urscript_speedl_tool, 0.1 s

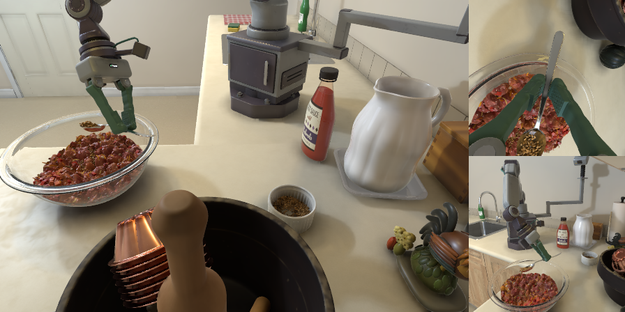R -205 275 473, 29 82 -49, -44 -34 -83, 7. Camera 432, 0 59 81, 100 -1 0

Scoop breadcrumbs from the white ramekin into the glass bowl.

speedl(in_tool([-0.009, 0.011, -0.011, -0.58, 0.33, -0.17]), a=5)
rq_move(255)
